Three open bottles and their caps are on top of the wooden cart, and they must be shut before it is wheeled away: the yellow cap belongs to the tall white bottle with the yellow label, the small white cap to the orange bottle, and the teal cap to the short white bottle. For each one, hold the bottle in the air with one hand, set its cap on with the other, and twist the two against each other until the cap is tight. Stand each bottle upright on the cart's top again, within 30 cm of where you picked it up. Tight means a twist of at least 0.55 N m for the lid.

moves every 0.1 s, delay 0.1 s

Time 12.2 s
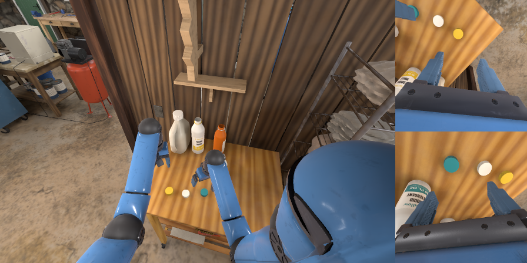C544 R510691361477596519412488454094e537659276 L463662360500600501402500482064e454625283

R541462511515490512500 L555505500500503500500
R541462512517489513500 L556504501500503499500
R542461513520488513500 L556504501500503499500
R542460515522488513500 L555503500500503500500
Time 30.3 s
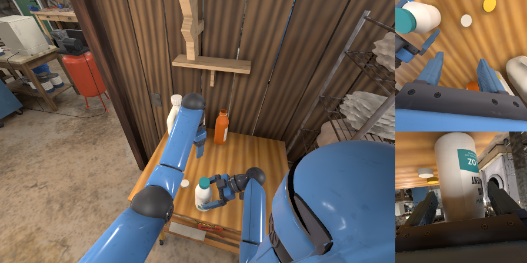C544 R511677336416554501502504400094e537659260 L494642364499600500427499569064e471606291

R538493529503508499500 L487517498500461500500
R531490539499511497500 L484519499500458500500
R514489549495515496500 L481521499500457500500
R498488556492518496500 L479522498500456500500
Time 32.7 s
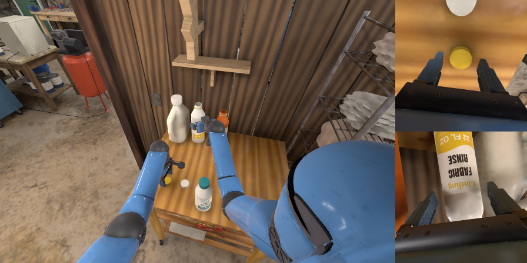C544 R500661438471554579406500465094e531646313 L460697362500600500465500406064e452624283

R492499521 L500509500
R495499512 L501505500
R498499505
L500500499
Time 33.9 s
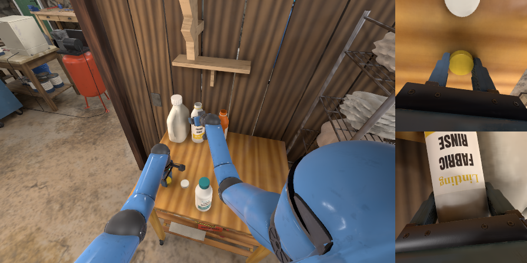C544 R498660443471555578406500465083e529642319 L460699362499600500465500406042e452624284

R499500499500500500490 L500500500500500500490
L500500500500500500490
hold
R500500500500500500500
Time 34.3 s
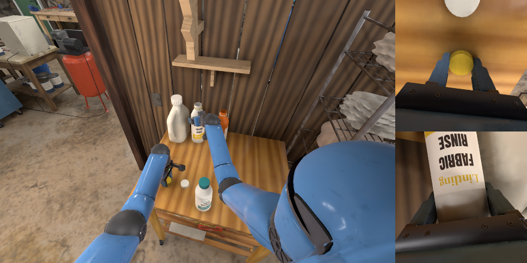C544 R498660443471555579406500465083e529642319 L460699362499600500465500406042e452623284

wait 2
R500496499 L500491500
R500491497 L500480501500499500500
R502482490 L502464503500496499500
R504473480501499500500 L504449505500494499500
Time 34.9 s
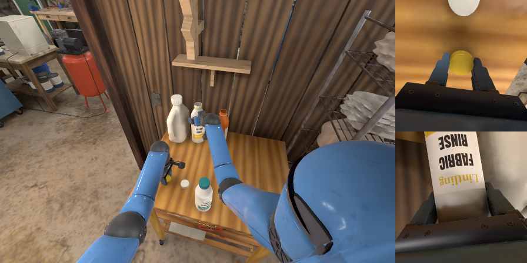C544 R498658440471555578406500465083e529643317 L460690363500600501468501405042e452625282

R506472467501498500500 L505441507500492500500
R506473456501498500500 L506438509499490500500
R501479451501497500500 L506438510499489500500
R493485450501497501500 L506439510500488500500
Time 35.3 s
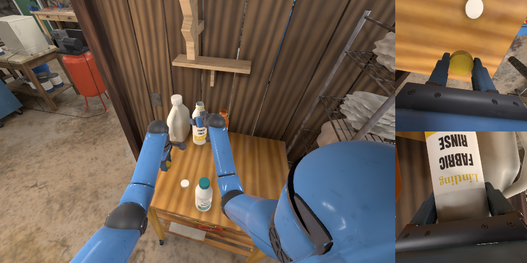C544 R500648423468555577408500462083e531650306 L463663368500600500482500402042e454616289

R484490452500497501500 L507440511500487500500
R477493454500496500500 L507440511500486500500
R472495455501496500500 L509440510500485500500
R470496456501496500500 L511441510500483500500
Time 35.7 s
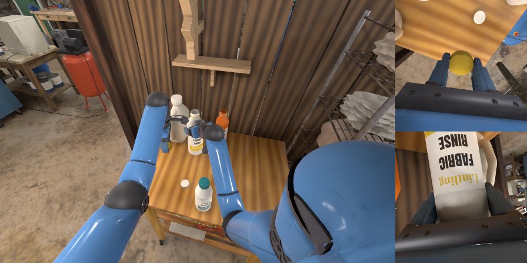C544 R491646403464555576410500457083e531655292 L466637373500600500504500400042e456601296

R469497457500496500500 L513440510500478500500
R469497460500495501500 L515443509500474500500
R472497467501495501500 L515458505500471500500
R478497475501497500500 L513475502500470500500
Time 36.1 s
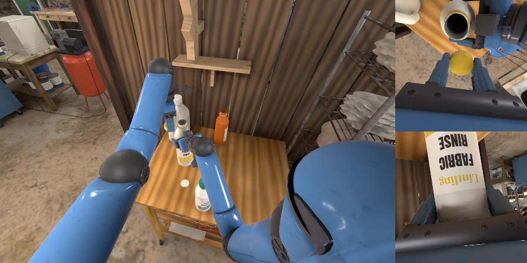C544 R476646385459555573413500451083e530658283 L473612377500600500547500412042e460578301

R485497483501498500500 L509491500501476500500
R491497489 L505500499501484500500
R496498494500499500500
L500500499500498500500
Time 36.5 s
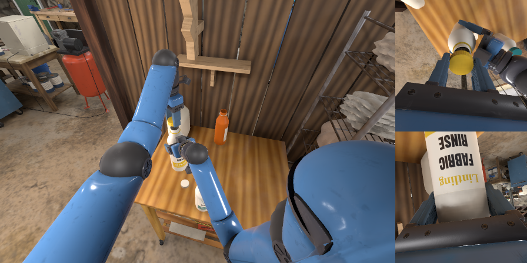C544 R473646381458555572413500450083e531658280 L475611377500600500564500423042e461576301

L500500499
R500497499
hold
hold
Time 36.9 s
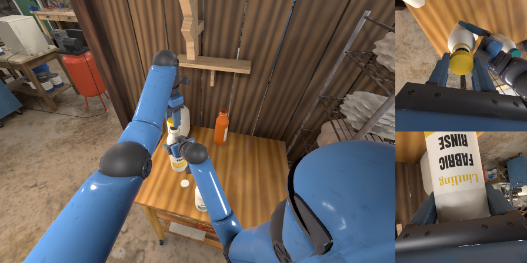C544 R473646381458555572414500450083e530658280 L475612377500600500564500423042e461576301

L500499498
R500497498 L500498498
hold
hold
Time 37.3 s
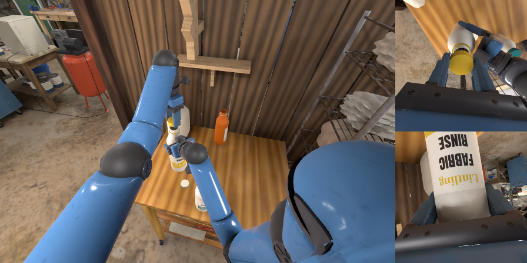C544 R473646381458555572414500450083e530658280 L475611377500600500564500423042e461576301

hold
L500504498
L500510497
L500512498
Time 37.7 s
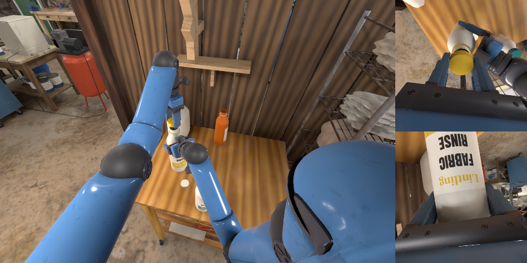C544 R473646381458555572414500450083e530658280 L475614376500600500564500423042e461579301

L501510499
L501510499
L500509499
L500507499
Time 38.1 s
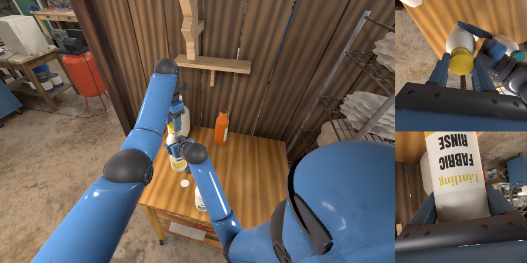C544 R473646381458555572414500450083e530658280 L475619376500600500564500423042e461582300

L500505499
hold
L500501498
hold
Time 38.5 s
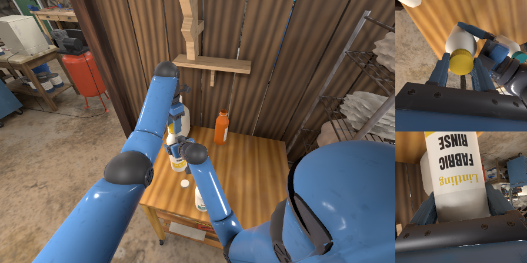C544 R473646381458555572414500450083e530658280 L475620376500600501564500423042e461583300

hold
L500500498500516500500
L500501499500533500500
L500501499500544500500
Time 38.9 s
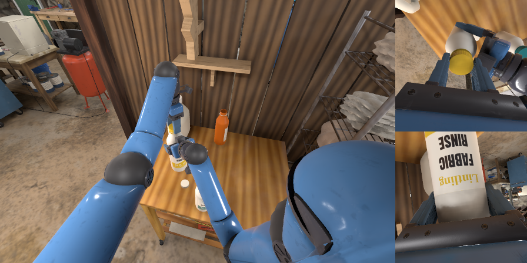C544 R473646381458555572414500450083e530658280 L475620376500600501544500410042e461583300

L500501498500551500500
L500501498500554501500
L500501498500555501500
L500501498499555500500
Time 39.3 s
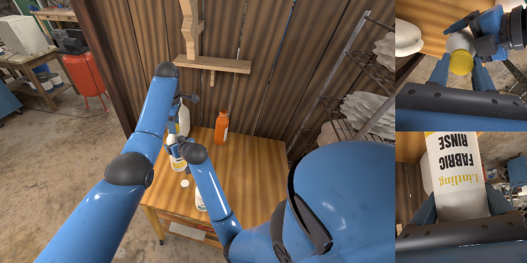C544 R473646381458555572414500450083e530658280 L475620376500600501456501410042e461584300

L500501498499555500500
L500501498500554501500
L500501498500554501500
L500501498499555501500
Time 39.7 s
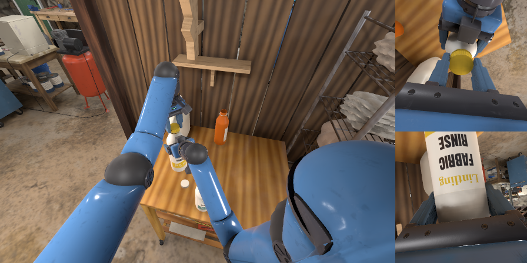C544 R473646381458555572414500450083e530658280 L475620376500600501407501462042e461584300

L500501498499555501500
L500501498500554501500
L500501498500554501500
L500501498499555501500
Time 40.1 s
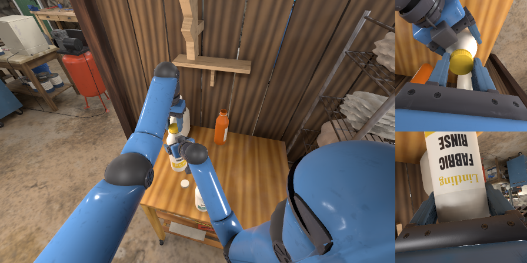C544 R473646381458555572414500450083e530658280 L475620376500600501415500552042e461584300

L500501499499555501500
L500501498500555501500
L500501498500555501500
L500501498500554501500
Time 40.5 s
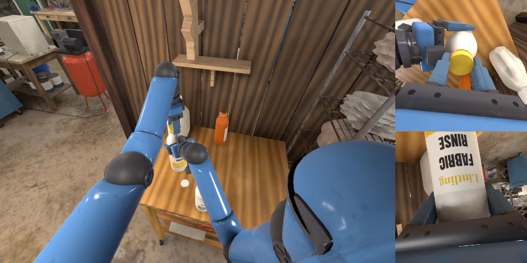C544 R473646381458555572414500450083e530658280 L475620376500600500472500596042e461583300

L500501499500554501500
L500501499500555501500
L500501499500553500500
L500501499500545500500
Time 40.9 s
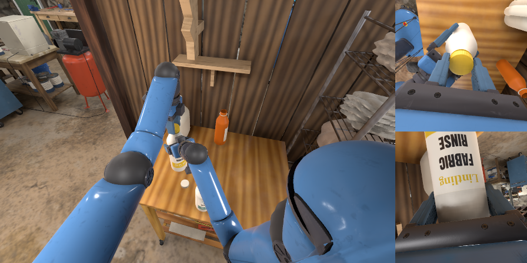C544 R473646381458555572413500450083e530658280 L475621376500600500551500586042e461583300

L500501499500535500500
L500501498501526500500
L500501498501518500500
L500501498500511500500
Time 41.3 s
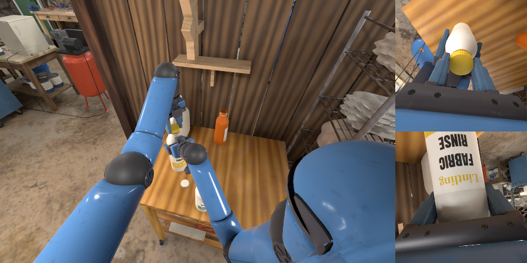C544 R473646381459555573413500451083e530658280 L475621376500600501580499560042e461584300

hold
hold
L501500498499502501522
hold
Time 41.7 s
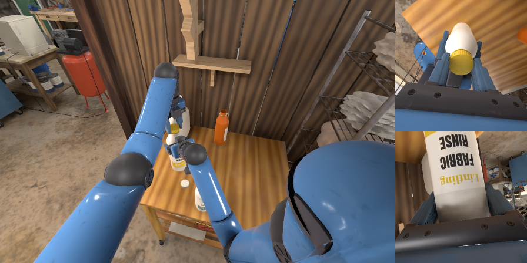C544 R473646381459555573413500451082e530658280 L475621376500600500581500559042e461584300

L501500498500503500500
hold
hold
hold
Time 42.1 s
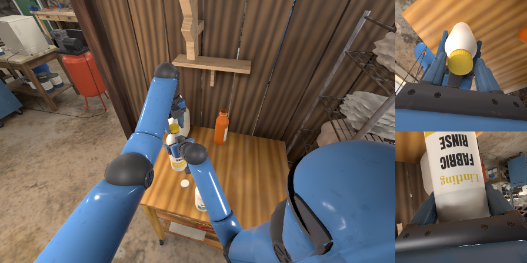C544 R473646381458555572414500450082e530658280 L475621376500600500582499557064e461584300

L500498499500500500500
L500491499500493500500
R501498499 L500484499500485500500
R504499502501498500500 L501484500502473500500
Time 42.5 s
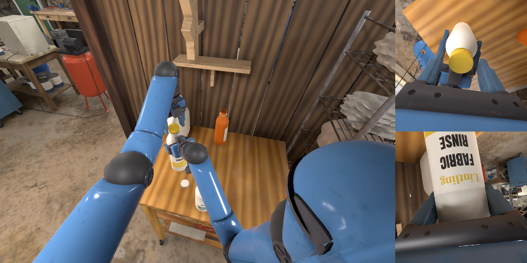C544 R473646381458555572414500449082e530658280 L475617376500600501571499570064e461582300

R508500508501496500500 L502489500504462499500
R516504518500493500500 L502496501506455496500
R522507526500490500500 L502502502507451495500
R525513528500490500500 L502505501507449493500
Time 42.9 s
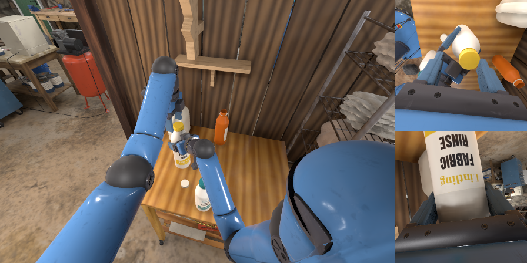C544 R480650390448554566421500439082e532657284 L476616377502599511508488599064e461589299

R523516525500491500500 L503505498506449492500
R516519517500493499500 L502505496505451491500
R509518508500496499500 L501504494504455490500
R504513502 L500503494502466492500
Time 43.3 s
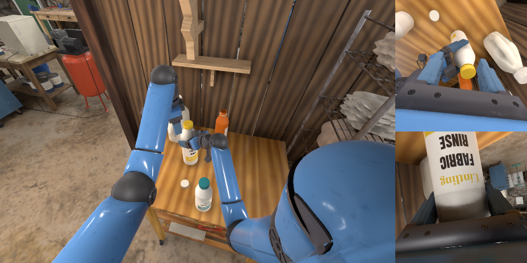C544 R486659397443555561427500432082e534656289 L476618376505598521440486578064e461600295

R501508499500500500512 L500502496501479495500
R501504499 L500501497501490498500
R501500499 L500500498500497499500
L501499500
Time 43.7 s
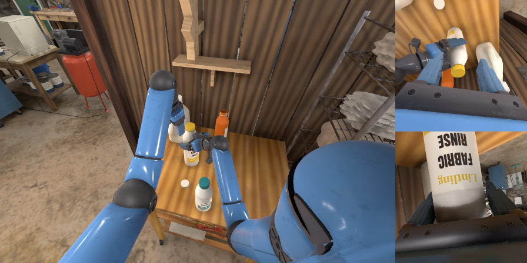C544 R487660398443555561427500432094e534656289 L476619376505597523429488569064e461603295

hold
hold
hold
hold
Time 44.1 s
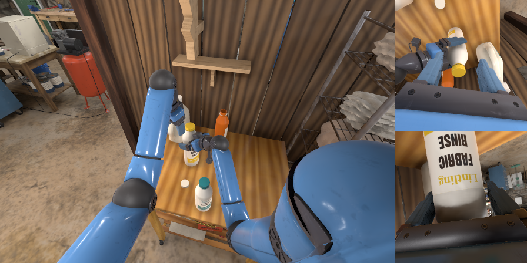C544 R487660398443555561427500432094e534656288 L477619376505597522429488569064e461602295

R506500493 L501507497499498500500
R513500485500501500500 L502517495497496500500
R524499475 L504532491494493500500
R533498467500501501500 L506545488492490500500
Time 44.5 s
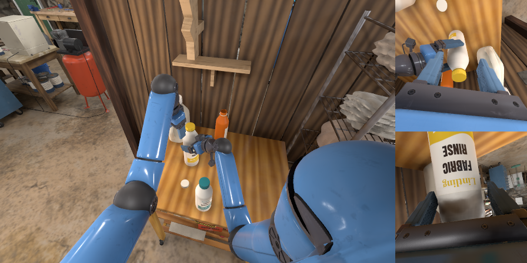C544 R493660391443555562426500432094e536658282 L477627374504598518425491565064e462606293

R539499475500502501500 L507553485492488500500
R541501490500503500500 L507556484492486500500
R543505513501505500500 L506557485492486501500
R544510533501507500500 L505557485493486501500
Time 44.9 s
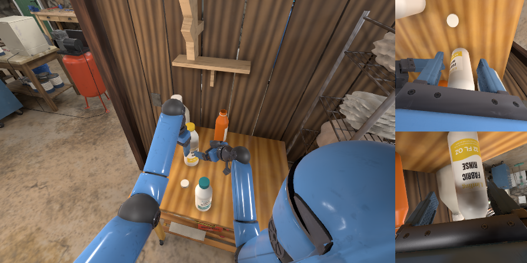C544 R511661388446554565423500436094e539659276 L480652367501600505413498549064e463614289

R543511544501509501500 L505556484495486500500
R543509546502512501500 L504555483498486500500
R543506542503515501500 L503553485499486500500
R542503536504516501500 L502548488500487500500
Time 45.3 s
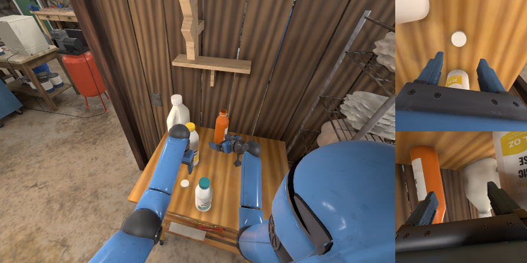C544 R532665408459550576412500453094e542657286 L482679359500600500403500526064e463624282

R533501526504514501500 L501535493500490500500
R522499516503511501500 L500522497500493500500
R510499508 L500510499
hold
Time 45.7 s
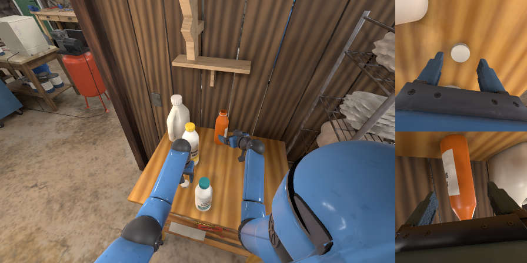C544 R541665414468547582407500464094e544656290 L482688358500600500402500518064e463626280

R500500500500501500500
hold
hold
L500500500
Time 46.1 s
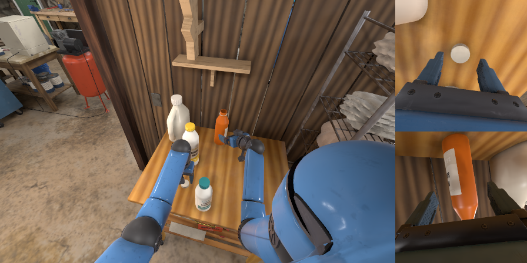C544 R541666414469547583406500465094e543656290 L482688358500600500402500518064e463626281

hold
hold
R500500501
hold
hold
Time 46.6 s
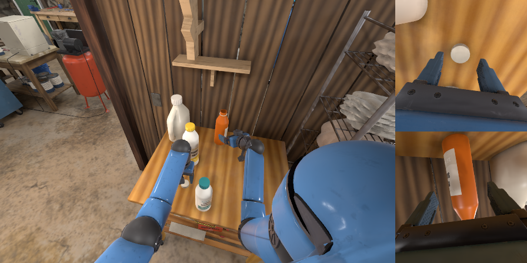C544 R541666415469547582406500465094e543656290 L482688358500600500402500518064e463626281

hold
R497500507 L500503500
R493501517501500500500 L501507500
R489502530 L501513500
R486502539 L501518501500499499500
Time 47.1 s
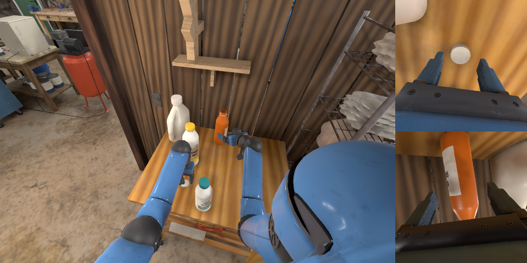C544 R539666420469547583406500465094e544654297 L483690358500600500402500518064e463625281

R485501538 L500518501
R487500531 L500514500
R492499520 L500508499
R496499511 L500504499
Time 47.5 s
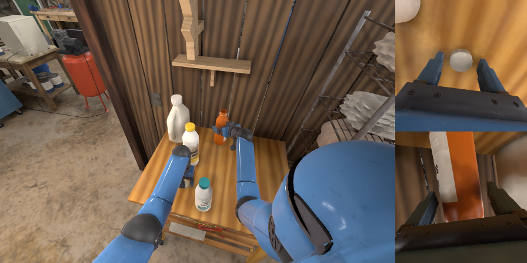C544 R532667436469547583406500465094e543649308 L483698358500600500401500517064e463624282

R499499505 L500502499
hold
hold
R500500499500500500460 L500500500500500500460
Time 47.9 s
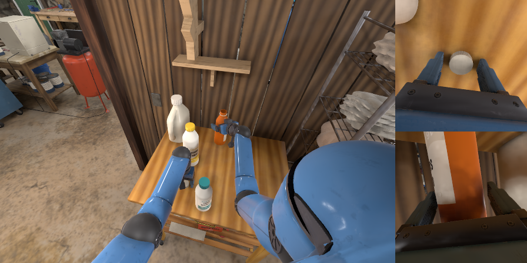C544 R532667438469547583406500465094e543648310 L483699358500600500401500517064e463624282

R500500499500500500460 L500500500500500500460
R500499500500500500460 L500499500500500500460
R500499500 L500499500500500500460
R500499500500500500460 L500500500500500500460
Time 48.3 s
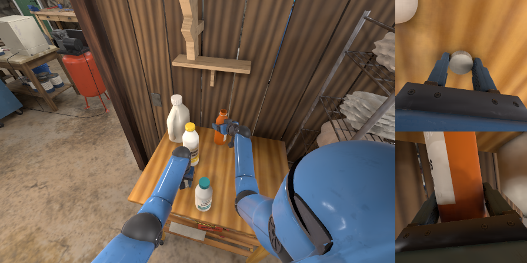C544 R532667438469547583406500465076e543648310 L483698358500600500401500517040e463623282

R500500499500500500490 L500500500500500500490
R500500499500500500490 L500500499500500500490
R500500500500500500490 L500500499500500500490
hold
hold
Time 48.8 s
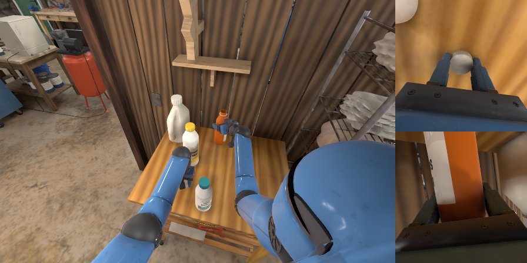C544 R532667438469546583406500465075e543648310 L483699358500600500401500517040e463624282

hold
hold
hold
hold
L500501501
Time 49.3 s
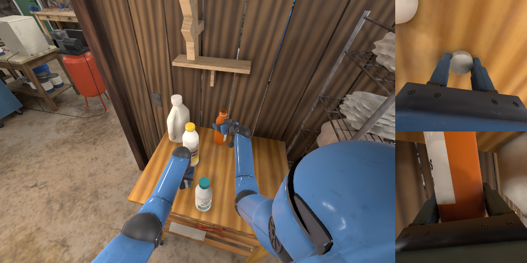C544 R532667438469546583406500465075e543648310 L483698358500600500401500517040e463624282

hold
hold
R500496499 L501492500500499500500
R499490497 L501480501500497500500
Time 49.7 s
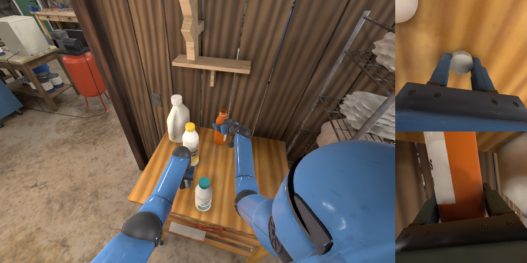C544 R532667438469547583406500465075e543648310 L483697358500600500401500516040e463624282

R496481490500500500500 L502463503500491500500
R492475480500499500500 L504448505500484501500
R487473468500497500500 L506440507500478501500
R484476458501496500500 L507438508500473500500
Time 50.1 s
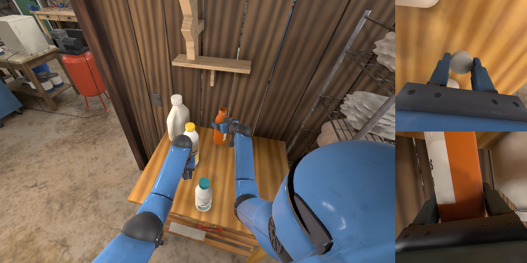C544 R529658429467548582407500463075e542651304 L485677361500600501400500493040e464622283

R482482453501495500500 L509438509500470500500
R481487451500494500500 L512438509500469500500
R482492451500493500500 L515439509500467500500
R482495450501493501500 L518441508500465500500
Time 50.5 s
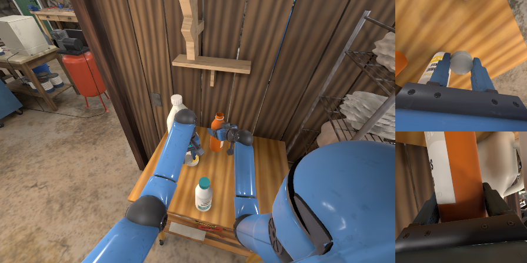C544 R521653408461548578410500455075e540657288 L490649365500600501415500447040e468609290

R479497450501493501500 L521441507500463500500
R476498451500492500500 L523443505500460499500
R473498453501492500500 L522451504500455499500
R471498457501492501500 L519463503500451500500
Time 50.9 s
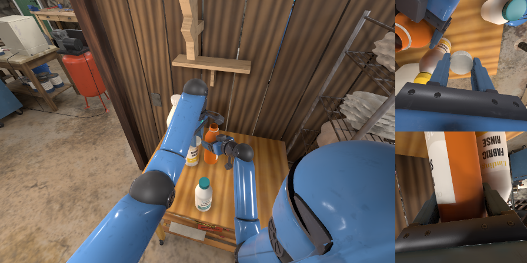C544 R509652384452547574416500445075e538659271 L501623368500600500472500404040e474589296

R474498464500493501500 L514478501501453500500
R479498472500495500500 L509491499501459500500
R485498481501497500500 L504499499500471500500
R491499489501498500500 L501501499500483499500
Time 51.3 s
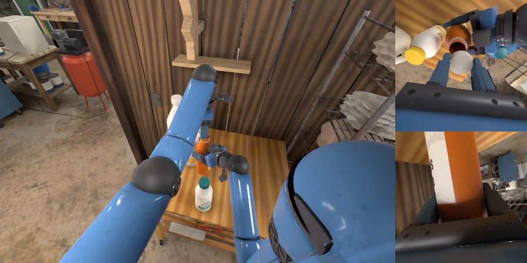C544 R501652374447547571420500440075e539659261 L504619368499600500522500402040e477582296

R496499495 L501501499500492499500
R499498498500499500500 L500501499500497500500
hold
hold
